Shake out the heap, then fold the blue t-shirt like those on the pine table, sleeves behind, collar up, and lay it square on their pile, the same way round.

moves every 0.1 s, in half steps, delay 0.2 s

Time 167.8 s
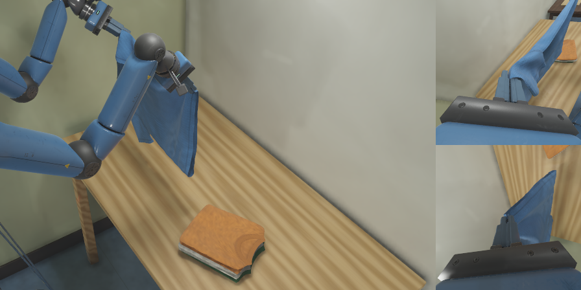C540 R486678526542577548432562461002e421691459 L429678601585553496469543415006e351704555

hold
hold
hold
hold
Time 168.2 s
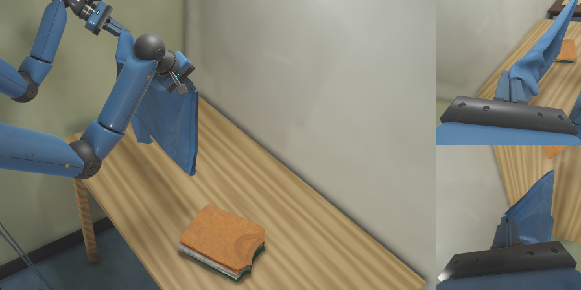C540 R486678526542577548432562461002e421691459 L429678601585553496469543415006e351704555

hold
hold
hold
hold
hold
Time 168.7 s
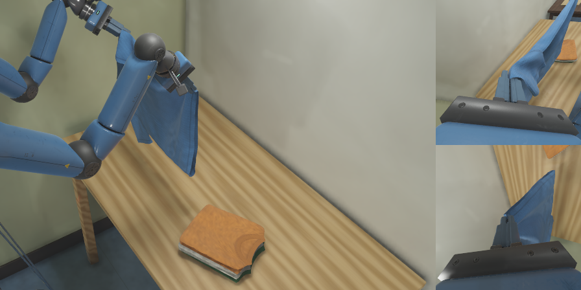C540 R486678526542577548432562461002e421691459 L429678601585553496469543415006e351704555

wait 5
R506460504 L508460504
R514428508 L514428510
R510444506 L510446508
R500496500 L500496500
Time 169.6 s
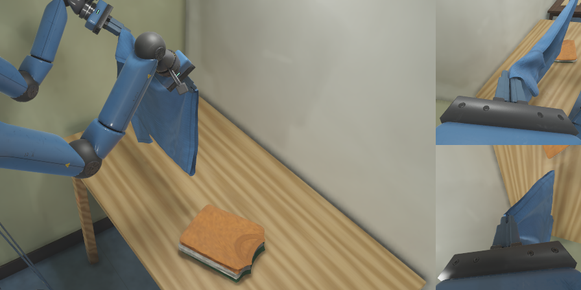C540 R487672527542576549432562461002e425686462 L430672602585552496469543415006e354700560

R480576488 L480574486
R464632474 L464632474
R472598478 L472598478
R492518492 L492518492
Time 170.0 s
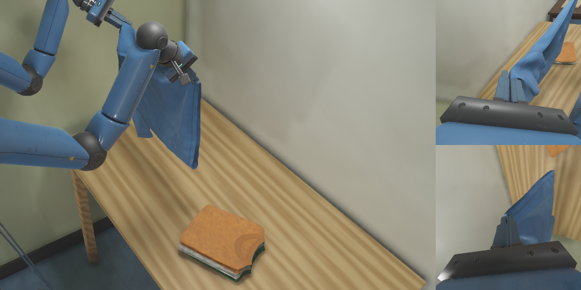C540 R485680526542577548432562461002e418696457 L429680601585553496469543415006e348707552

R522420516 L522420516
R544360533 L544360533498500502500
R534394526 L534396526
R510478508 L508480508
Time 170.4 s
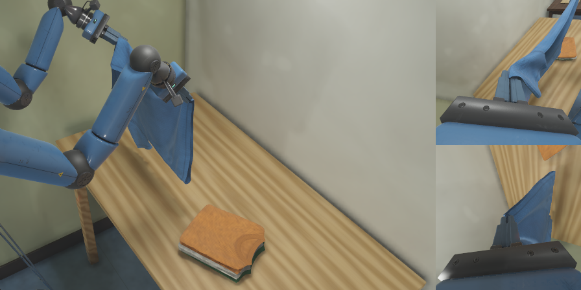C540 R486676526543576549433563461002e424686462 L429675601585552496469543415006e354700559

R476578482 L476578482
R452638463 L452638463
R460602469 L460600469
R486520490 L486520490
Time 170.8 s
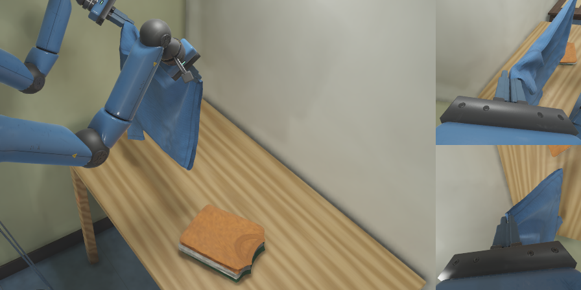C540 R486680527542577548432562461002e419695457 L430680602584553495469542415006e349707552

R520428514 L520428516
R540372531 L542372531
R532404524 L532404524
R510476508 L510476508
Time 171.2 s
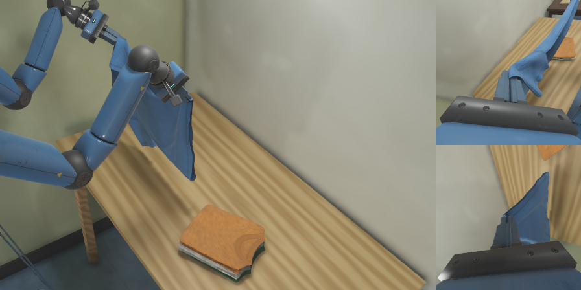C540 R485676525543576549433563461002e424688461 L428676600585552496469543415006e353701558

R490544490 L490542492
R478578482 L478576482
R482558486 L480558486
hold
